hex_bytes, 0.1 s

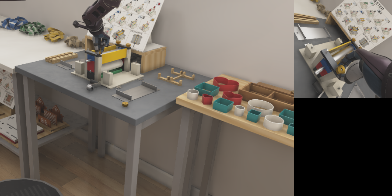R -186 444 1481, 0 100 0, 33 0 95, 16, tips 8 25 104, 20 53 105, 5 53 105, -9 34 50, -18 33 45. Base. Camera 1415, 3 40 91, 100 -8 0

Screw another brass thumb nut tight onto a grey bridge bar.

8008008007FF8008B6FCC800800800800800800800800800800800800800800800800800800
